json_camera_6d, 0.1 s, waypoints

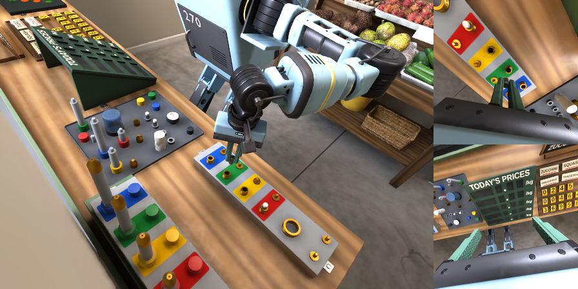R -402 -517 676, -12 67 73, -68 -59 43, 110. L 40 31 625, -12 67 73, -98 -21 3, 11. Base. Camera 575, 12 -67 -73
{"right": {"position": [-0.402, -0.517, 0.676], "rotation": [-0.719, 0.448, -0.531, -0.684, -0.591, 0.427], "gripper": 0.110}, "left": {"position": [0.040, 0.031, 0.625], "rotation": [-0.176, 0.714, -0.678, -0.977, -0.212, 0.030], "gripper": 0.011}, "base": [0.000, 0.000, 0.000]}

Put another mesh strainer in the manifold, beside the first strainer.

{"right": {"position": [-0.402, -0.516, 0.676], "rotation": [-0.719, 0.450, -0.529, -0.684, -0.593, 0.426], "gripper": 0.110}, "left": {"position": [0.074, 0.076, 0.597], "rotation": [-0.250, 0.694, -0.675, -0.961, -0.262, 0.087], "gripper": 0.008}, "base": [-0.001, 0.000, 0.000]}
